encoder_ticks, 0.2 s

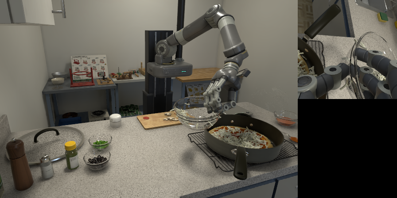R joints -39 55 -51 87 -10 29 100, 810 -81 1122, 48 -56 -68, -19 -82 54, 0, tips 0 -9 173, 30 20 178, 0 11 180, -30 13 179. Torso joints 890. Base. Camera 1430 -557 1415, -90 28 -33, 30 95 0
1599,2676,1465,3034,1936,2381,3186,0,0,-9,173,30,20,178,0,11,180,-30,13,179,890,0,0,2048

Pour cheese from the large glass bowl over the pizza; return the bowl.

1664,2704,1464,2985,1935,2412,3172,0,0,16,159,30,3,172,0,-9,170,-30,-5,171,888,0,0,2048
